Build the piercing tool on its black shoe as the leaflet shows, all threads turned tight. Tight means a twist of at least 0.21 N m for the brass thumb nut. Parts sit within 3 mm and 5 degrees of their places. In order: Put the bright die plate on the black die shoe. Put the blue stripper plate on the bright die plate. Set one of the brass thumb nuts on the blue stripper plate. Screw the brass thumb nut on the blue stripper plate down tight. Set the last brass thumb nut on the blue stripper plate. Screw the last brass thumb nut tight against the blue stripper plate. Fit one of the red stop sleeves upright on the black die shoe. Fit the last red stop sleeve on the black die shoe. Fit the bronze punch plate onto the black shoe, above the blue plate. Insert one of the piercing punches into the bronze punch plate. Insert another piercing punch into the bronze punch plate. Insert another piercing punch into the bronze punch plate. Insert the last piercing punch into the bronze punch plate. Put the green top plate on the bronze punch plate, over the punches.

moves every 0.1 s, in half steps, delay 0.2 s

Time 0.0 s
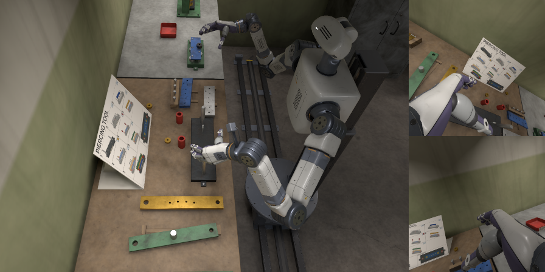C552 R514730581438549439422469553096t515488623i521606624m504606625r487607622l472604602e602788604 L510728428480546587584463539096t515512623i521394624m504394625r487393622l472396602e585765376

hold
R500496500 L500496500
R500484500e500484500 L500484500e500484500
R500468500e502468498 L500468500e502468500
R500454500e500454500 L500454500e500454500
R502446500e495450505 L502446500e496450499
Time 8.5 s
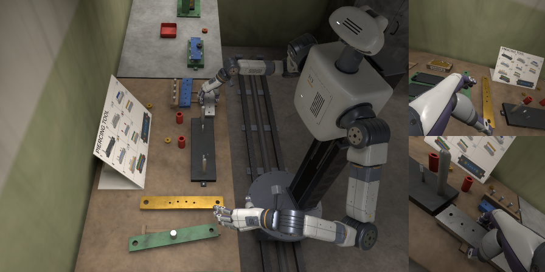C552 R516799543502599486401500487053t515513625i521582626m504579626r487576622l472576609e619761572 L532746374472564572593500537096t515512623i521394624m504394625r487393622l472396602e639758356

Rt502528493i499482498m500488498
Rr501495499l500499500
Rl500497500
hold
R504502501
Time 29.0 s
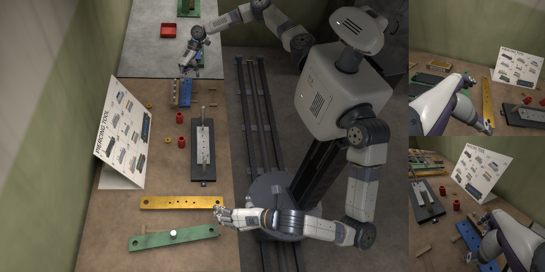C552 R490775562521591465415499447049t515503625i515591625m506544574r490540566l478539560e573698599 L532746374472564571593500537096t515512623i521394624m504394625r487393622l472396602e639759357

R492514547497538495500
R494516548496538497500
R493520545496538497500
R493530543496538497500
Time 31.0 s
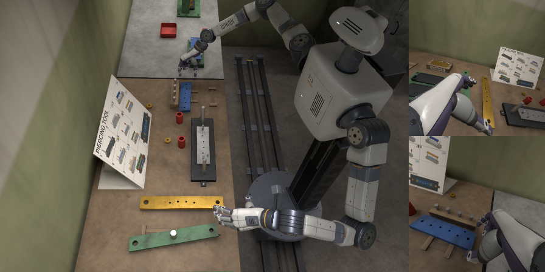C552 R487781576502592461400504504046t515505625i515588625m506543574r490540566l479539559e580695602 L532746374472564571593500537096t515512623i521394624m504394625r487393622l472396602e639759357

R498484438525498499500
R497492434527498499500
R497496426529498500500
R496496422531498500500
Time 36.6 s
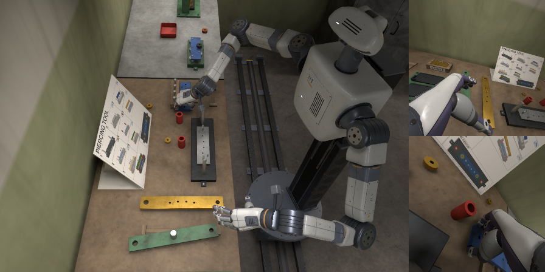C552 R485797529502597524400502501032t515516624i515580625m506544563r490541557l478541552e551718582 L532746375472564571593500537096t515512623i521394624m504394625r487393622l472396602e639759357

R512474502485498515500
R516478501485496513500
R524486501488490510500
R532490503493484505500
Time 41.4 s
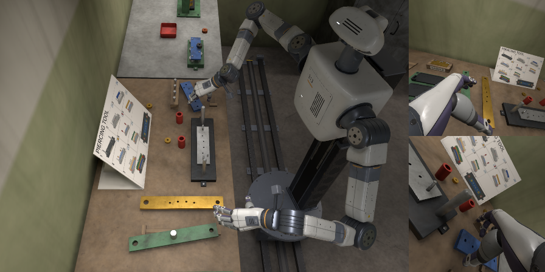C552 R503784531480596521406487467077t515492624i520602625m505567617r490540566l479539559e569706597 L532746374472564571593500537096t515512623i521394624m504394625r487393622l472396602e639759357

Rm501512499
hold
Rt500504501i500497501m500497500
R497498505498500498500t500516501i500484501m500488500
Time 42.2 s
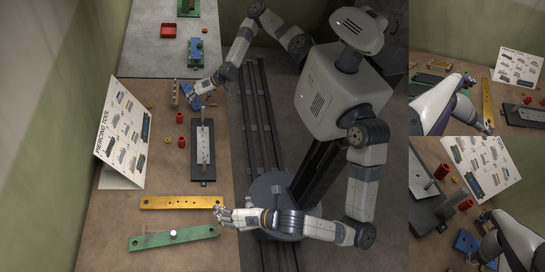C552 R502784533482596519406489467075t515502624i524591625m506595625r490540566l479539559e570705598 L532746374472564571593500537096t515512623i521394624m504394625r487393622l472396602e639759357

R465488579479494481500t500501500
R467496573481494484500r500500501
R472506556484496487500
R483514535489496492500
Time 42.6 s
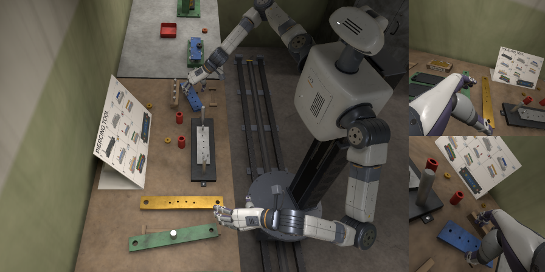C552 R496782547493600506407496464070t515505624i524590625m506590625r490540566l479539559e577697601 L532746374472564571593500537096t515512623i521394624m504394625r487393622l472396602e639759357

R492514517
R499510506498500498500
hold
R500502500500500500500
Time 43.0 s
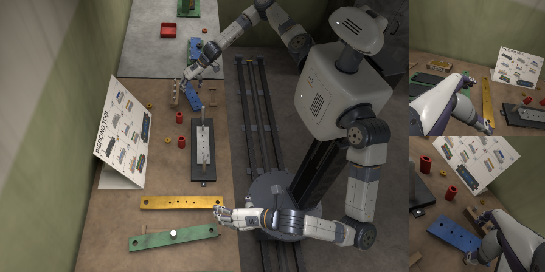C552 R493784553498600500407498462070t515505624i524590625m506589625r490540566l479539559e577697601 L532746374472564571593500537096t515512623i521394624m504394625r487393622l472396602e639759357

R500500500
hold
R502504500
R500508500
R500518500
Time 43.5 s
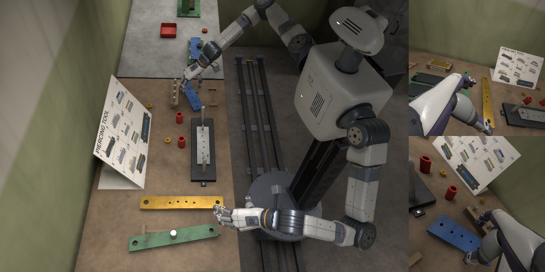C552 R493785553498600499407498463070t515505624i524590625m506589625r490540566l479539559e577697601 L532746374472564571593500537096t515512623i521394624m504394625r487393622l472396602e639759357

R500528500
R502538498
R500540498
R500534500
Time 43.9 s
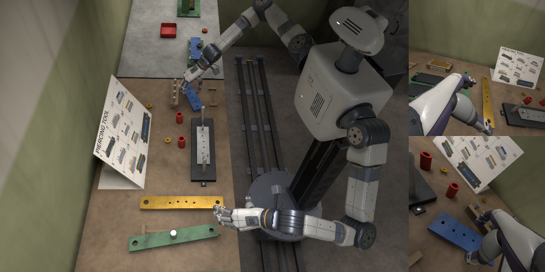C552 R493790553499600500407499462070t515505624i524590625m506589625r490540566l479539559e575699600 L532746374472564571593500537096t515512623i521394624m504394625r487393622l472396602e639759357

R500528500
R500522502
R500514500
hold
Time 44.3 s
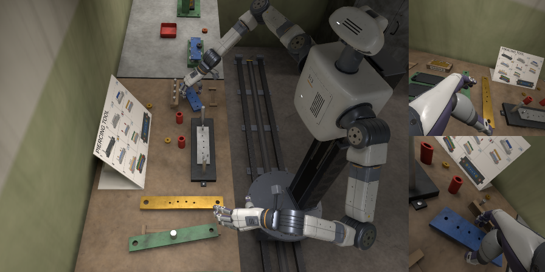C552 R493796553499600500407499463070t515505624i524590625m506589625r490540566l479539559e574701600 L532746374472564571593500537096t515512623i521394624m504394625r487393622l472396602e639759357

hold
Rt500502500i500499500m500499500
Rt500513500i500488500m500488500
hold
Rt500512500i500488500m500488500
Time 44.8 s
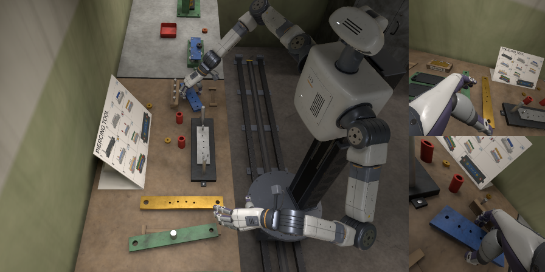C552 R493797553499600499407498463068t515506624i524589625m506589625r490540566l479539559e573702599 L532746374472564571593500537096t515512623i521394624m504394625r487393622l472396602e639759357

Rt500499500i499500500m500499500
Rt501518498i499491499m500492498r500500498l500500499
Rt503536491i498483497m499484495r500500497l500500497
Rt504546484i498477495m499478492l501500497
Ri498477495m499478493r500500497
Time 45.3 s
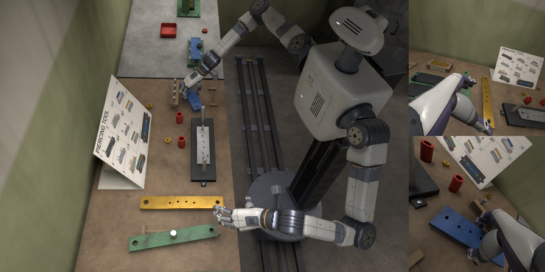C552 R493797553499600500407498463051t515514625i524580625m507580625r490540565l479539559e573702599 L532746374472564571593500537096t515512623i521394624m504394625r487393622l472396602e639759357

Rt504546483i498474494m499475492r500500497l501501498
Rl501501498
Rr500500497l500500498
Rl500500498
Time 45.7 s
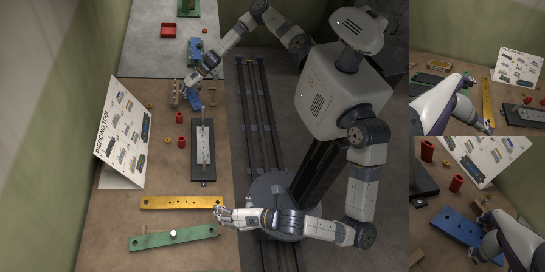C552 R493797553499600500407499463049t515516624i524580625m506580625r490540562l479540555e573702599 L532746374472564571593500537096t515512623i521394624m504394625r487393622l472396602e639759357

Rr500501497l500500498
R500496500
R500490500r500501498l500501498
R500482500
R498470500r500501498
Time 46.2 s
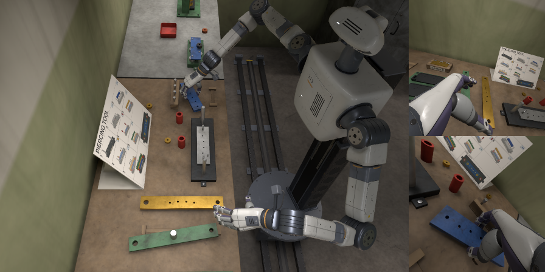C552 R493797553499600500407499463049t515516624i524580625m506580625r490541558l479540553e573702599 L532746374472564571593500537096t515512623i521394624m504394625r487393622l472396602e639759357

R498458498
R500460498
R500464498r499501499l500501500
R500474498
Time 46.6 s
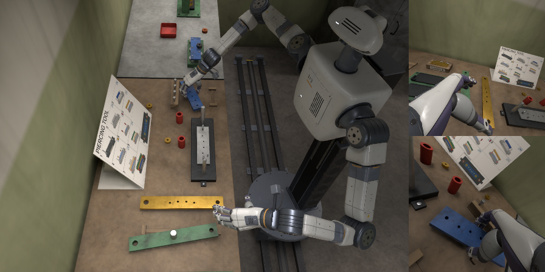C552 R493793553499600500407499463049t515515625i524580625m506580625r490542556l478541551e575700600 L531746375472564571593500537096t515512623i521394624m504394625r487393622l472396602e639759357

R500482498
hold
hold
hold
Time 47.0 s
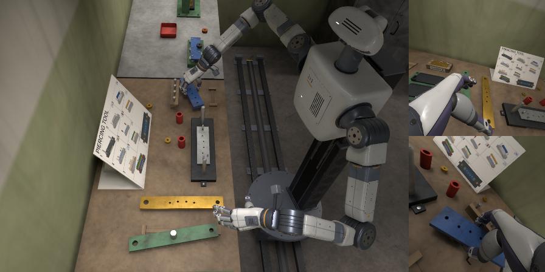C552 R493790553499600500407499463049t515515625i524580625m506580625r490542556l478542551e576699601 L531746375472564571593500537096t515512623i521394624m504394625r487393622l472396602e639759357

hold
hold
R503490496
hold
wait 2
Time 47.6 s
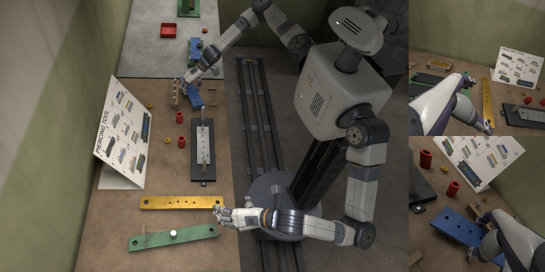C552 R493790553499600500407499463049t515515625i524580625m506580625r490542556l478542551e576699601 L531746375472564571593500537096t515512623i521394624m504394625r487393622l472396602e639759357

R502488498500498502500
R503484496500496500500
R504474491500492500500
R503464484500486500500
R505456476500480502500
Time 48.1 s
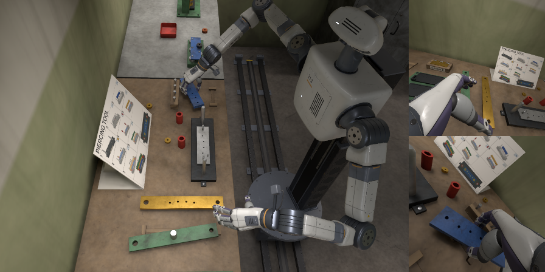C552 R493789553499600499408498461049t515515625i524580625m506580625r490542556l478542551e576698601 L531746375472564571593500537096t515512623i521394624m504394625r487393622l472396602e639759357

R506452471500476502500
R508450469500472500500
R509454467500468498500
R507456465498466500500
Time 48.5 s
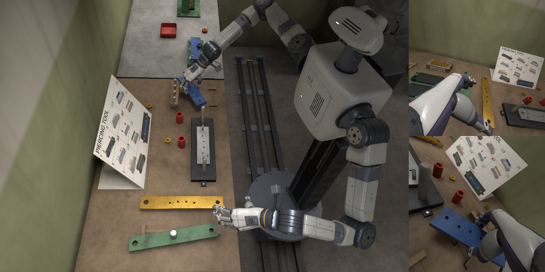C552 R494781548498600499415498448049t515515625i524580625m506580625r490542556l478542551e577696601 L532746375472564571593500537096t515512623i521394624m504394625r487393622l472396602e639759357

R508460463498466500500
R507462465500468500500
R508462463500466500500
R507462465500466500500
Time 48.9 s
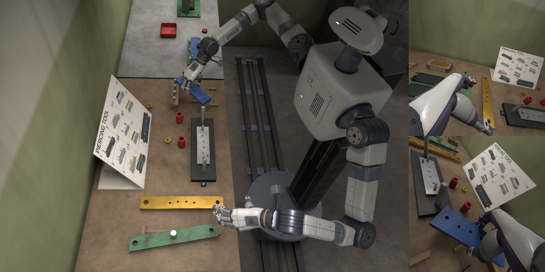C552 R495775542499600499427498431049t515515625i524579625m506580625r490542556l478542551e576697601 L532746375472564571593500537096t515512623i521394624m504394625r487393622l472396602e639759357

R509462465500466500500
R509462467500468500500
R507462465498468500500
R507464467498468500500e475506491
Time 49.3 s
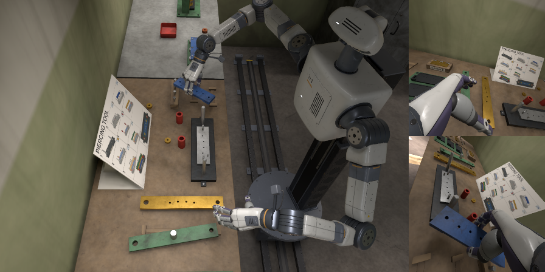C552 R496769535499600499446499416049t515515625i524579625m506580625r490542556l478542551e574698600 L532746375472564571593500537096t515512623i521394624m504394625r487393622l472396602e639759357

R507466465500468500500e474504488
R507468465500468500500e470504486
R510470463500466498500
R509474467500468500500
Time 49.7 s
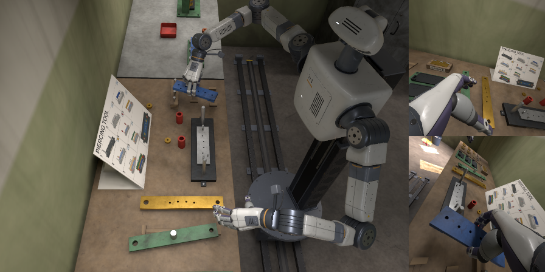C552 R497763528500600498467498405049t515515625i524579625m506580625r490542556l478542551e569700598 L531746375472564571593500537096t515512623i521394624m504394625r487393622l472396602e639759357

R507478465500468500500
R507482465500468500500
R507484465500466500500
R509486465500466500500
